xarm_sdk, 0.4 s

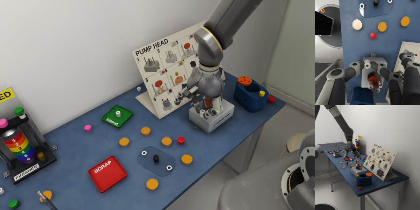R 474 2 138, 4 1 -100, 95 31 4, 13, tips 0 -20 175, 30 97 176, 0 16 177, -30 96 175. Base. Camera -13 329 703, 70 -23 -68, -37 -92 -7
arm.set_servo_cartesian([474.0, 2.0, 137.9, 177.5, 0.3, 107.9])
arm.set_gripper_position(71)
arm.move_thumb(0.0, -19.6, 175.0)
arm.move_index(30.3, 96.6, 175.7)
arm.move_middle(0.0, 16.4, 177.3)
arm.move_ring(-30.3, 96.4, 175.4)
base.move(0.0, 0.0, 0.0)

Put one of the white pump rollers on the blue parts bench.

arm.set_servo_cartesian([462.1, 13.8, 48.7, 177.0, 0.0, 119.5])
arm.set_gripper_position(0)
arm.move_thumb(0.0, -5.0, 169.0)
arm.move_index(30.3, 95.3, 176.3)
arm.move_middle(0.0, -6.6, 167.3)
arm.move_ring(-30.3, 95.2, 176.0)
base.move(-0.2, 0.0, 0.0)
